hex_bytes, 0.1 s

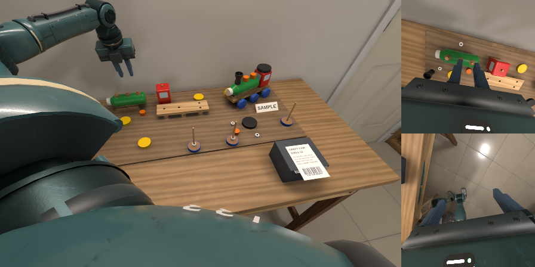R 461 318 22, 1 100 0, 77 -1 -64, 110. L -279 364 623, -2 98 20, 98 -2 18, 26. Base. Head 40 49. Camera 529, 0 75 66, 100 0 0

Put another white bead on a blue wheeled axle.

80080080080080080000087979D82D800800800C3E800800800800800
